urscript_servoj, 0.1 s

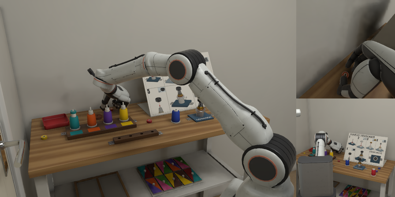R joints 1 45 65 -68 64 113, 874 -162 877, 51 -5 -86, -10 -99 -1, 15, tips 24 41 155, 24 92 157, 9 62 105, -14 57 94, -30 55 85. Torso joints 386. Base. Camera -62 684 1378, 59 -73 -34, -78 -62 -2
servoj([0.0226, 0.7855, 1.1409, -1.1839, 1.1134, 1.9750])
rq_move(227)
set_thumb([0.024, 0.041, 0.155])
set_index([0.024, 0.092, 0.157])
set_middle([0.009, 0.062, 0.105])
set_ring([-0.014, 0.057, 0.094])
set_little([-0.030, 0.055, 0.085])
set_torso([0.386])
set_base([0.000, 0.000, 0.0000])

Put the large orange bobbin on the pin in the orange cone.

servoj([0.0233, 0.7878, 1.1432, -1.1848, 1.1094, 1.9799])
rq_move(228)
set_middle([0.009, 0.062, 0.106])
set_little([-0.030, 0.056, 0.084])
